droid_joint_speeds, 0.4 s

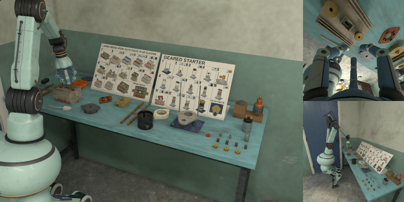R joints -23 6 114 -16 53 108, 370 117 133, 4 -15 -99, 26 -95 15, 36, tips 0 -26 147, 23 13 147, -22 14 146. Torso joints 181. Base. Camera -837 -961 783, 81 38 -44, 43 -90 1

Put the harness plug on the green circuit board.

[-0.14, -0.01, 0.06, -0.25, 0.08, -1.13, 0.74, 0.000, 0.000, 0.000, 0.000, 0.000, 0.000, 0.000, 0.000, 0.000, 0.000, 0.000, 0.000, 0.000]
